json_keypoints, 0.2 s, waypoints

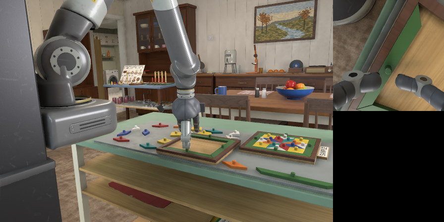R 447 -103 58, 7 4 -100, 85 52 8, 18, tips 0 -22 158, 30 123 158, 0 20 160, -30 123 158. Base. Camera -268 -619 357, 75 64 -19, 64 -77 -4
{"arm": {"points": [439.2, -107.2, 177.6, 430.7, -112.5, 56.5, 463.3, -92.8, 59.4], "thumb": [0.0, -21.8, 157.9], "index": [30.3, 123.3, 158.3], "middle": [0.0, 19.7, 160.3], "ring": [-30.3, 123.3, 158.3]}, "base": [0.0, 0.0, 0.000]}

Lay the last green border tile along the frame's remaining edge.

{"arm": {"points": [441.5, -134.0, 189.4, 432.9, -139.0, 68.3, 466.1, -120.6, 71.2], "thumb": [0.0, -21.6, 157.9], "index": [30.3, 124.7, 156.7], "middle": [0.0, 19.8, 160.2], "ring": [-30.3, 124.7, 156.7]}, "base": [0.2, 0.0, 0.000]}
